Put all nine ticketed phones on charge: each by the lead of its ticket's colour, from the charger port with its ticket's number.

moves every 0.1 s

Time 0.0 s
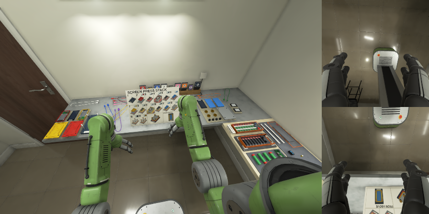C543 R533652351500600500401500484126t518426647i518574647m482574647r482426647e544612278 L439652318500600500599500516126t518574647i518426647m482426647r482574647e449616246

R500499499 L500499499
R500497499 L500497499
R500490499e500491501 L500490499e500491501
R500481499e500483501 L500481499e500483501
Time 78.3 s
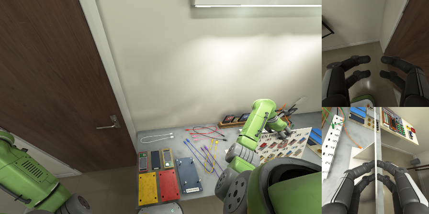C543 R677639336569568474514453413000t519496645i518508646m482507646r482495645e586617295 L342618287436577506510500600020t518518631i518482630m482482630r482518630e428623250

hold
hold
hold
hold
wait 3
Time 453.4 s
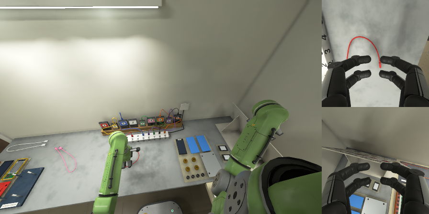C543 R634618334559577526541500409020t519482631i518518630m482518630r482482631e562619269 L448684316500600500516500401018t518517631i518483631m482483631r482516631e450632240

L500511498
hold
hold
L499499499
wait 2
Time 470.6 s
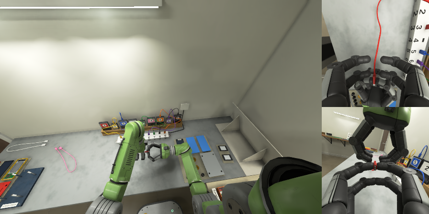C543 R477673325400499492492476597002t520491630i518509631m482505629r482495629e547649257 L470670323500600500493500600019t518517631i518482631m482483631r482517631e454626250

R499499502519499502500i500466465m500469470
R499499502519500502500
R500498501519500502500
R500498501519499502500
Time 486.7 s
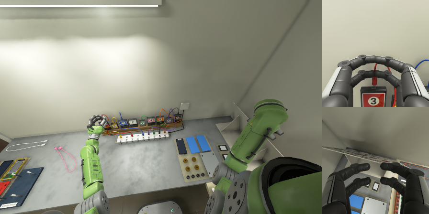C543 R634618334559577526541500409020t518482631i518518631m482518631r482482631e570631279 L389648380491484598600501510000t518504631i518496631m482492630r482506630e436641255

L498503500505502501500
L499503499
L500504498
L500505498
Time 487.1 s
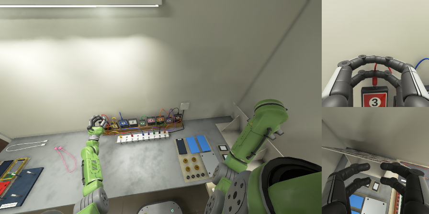C543 R634618334559577526541500409020t518482631i518518631m482518631r482482631e570631279 L389649380492479597600502508000t518504631i518496631m482492630r482506630e435642257

Re502502503 L500507496e500499500
L500509495
L500512495
R499500500 L500514497
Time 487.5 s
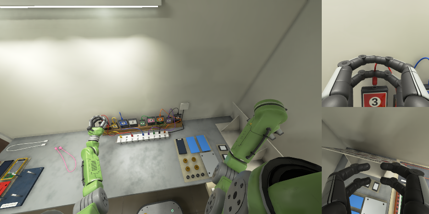C543 R634618334559576526541500409020t518482631i518518631m482518631r482482631e570631280 L388649380493478597600502508000t518504631i518496631m482492630r482506630e434641258

L500517497
L499518497
L499518498
hold
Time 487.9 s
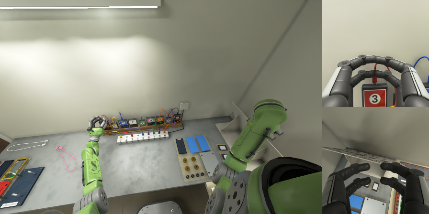C543 R634618334559577526541500409020t518482631i518518631m482518631r482482631e569631282 L388650380493477597600503508000t518504631i518496631m482492630r482506630e433642259

hold
hold
hold
L499511501
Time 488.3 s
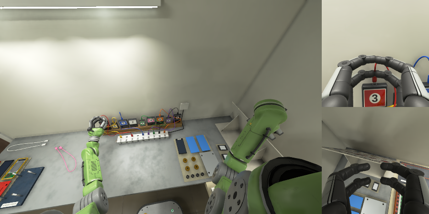C543 R634618334559577526541500409020t518482631i518518631m482518631r482482631e569631281 L388650380493477597600502508000t518504631i518496631m482492630r482506630e433642259

L499506501
L500500501
L500496501
L500495500
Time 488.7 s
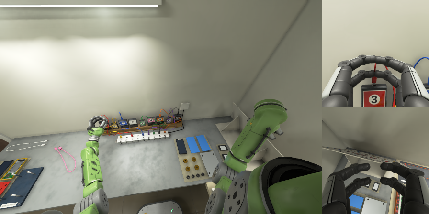C543 R634618334559577526541500409020t518482631i518518631m482518631r482482631e570631280 L389649379492479598600502508000t518504631i518496631m482492630r482506630e435641256

L500494500
L500494500m500533467
L500495500
L500497500
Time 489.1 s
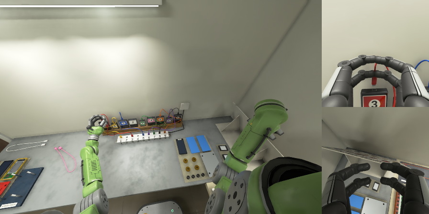C543 R634618334559577526541500409020t518482631i518518631m482518631r482482631e570631280 L389647380492479598600501508000t518504631i518496631m482492630r482506630e435641256

hold
hold
hold
hold
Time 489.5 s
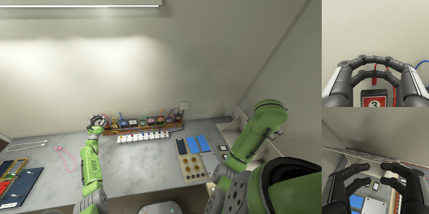C543 R634618334559577526541500409020t518482631i518518631m482518631r482482631e570631280 L389647380492480598600501508000t518504631i518496631m482492630r482506630e435641256

hold
hold
hold
hold
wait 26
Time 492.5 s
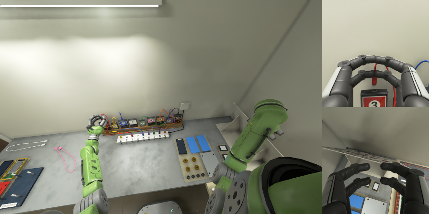C543 R634618334559577526541500409020t518482631i518518631m482518631r482482631e570631280 L389647380492480598600501508000t518504631i518496631m482492630r482506630e435641256

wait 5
L499501498501500498500
L499502497501501496500
L498503497501501495500
L498503497500501495500
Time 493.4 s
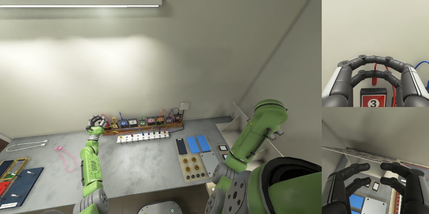C543 R634618334559577526541500409020t518482631i518518631m482518631r482482631e570631280 L389648379492479597600498507000t518504631i518496631m482492630r482506630e435641256

L499504497500501497500
L500503498
L500503499
L500505499
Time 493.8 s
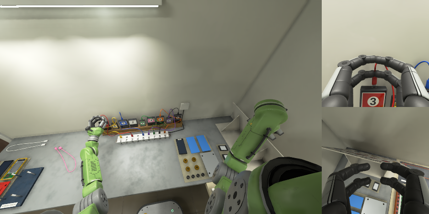C543 R634618334559577526541500409020t518482631i518518631m482518631r482482631e570631280 L388649379493479597600494506000t518504631i518496631m482492630r482506630e435641257

hold
L500505499
hold
hold
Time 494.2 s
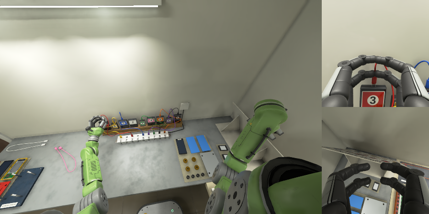C543 R634618334559577526541500409020t518482631i518518631m482518631r482482631e570631280 L388649379493478597600495506000t518504631i518496631m482492630r482506630e434641257

L499505499
hold
hold
L500503499
